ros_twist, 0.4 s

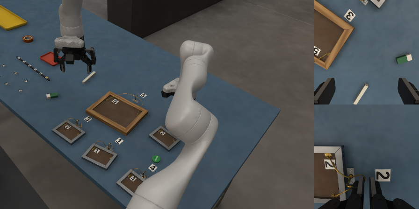R 668 -49 39, -5 0 -100, 100 5 -5, 8. L 479 324 164, 0 0 -100, -74 68 0, 85. Camera 22 -445 807, 58 46 -67, 69 -72 11

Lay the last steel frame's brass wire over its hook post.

right_twist: {linear: {x: -0.014, y: -0.029, z: -0.011}, angular: {x: 0.00, y: 0.00, z: 0.00}}
right_gripper: {position: 0.009}
left_twist: {linear: {x: 0.000, y: 0.000, z: 0.000}, angular: {x: 0.00, y: 0.00, z: 0.00}}
left_gripper: {position: 0.085}
